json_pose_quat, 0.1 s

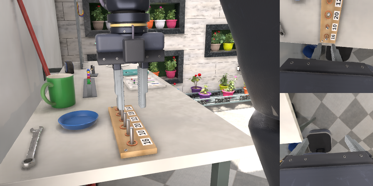R 476 -172 978, 0 0 -100, 0 -100 0, 110. L 423 257 902, 0 0 -100, 0 -100 0, 28. Camera 43 326 1030, 94 -21 -28, -22 -97 -2
{"right": {"position": [0.476, -0.172, 0.978], "rotation": [0.000, 1.000, 0.000, -0.001], "gripper": 0.110}, "left": {"position": [0.423, 0.257, 0.902], "rotation": [0.000, -1.000, -0.001, -0.001], "gripper": 0.028}}

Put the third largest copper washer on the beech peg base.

{"left": {"position": [0.398, 0.258, 0.941], "rotation": [0.000, -1.000, -0.001, 0.000], "gripper": 0.068}}
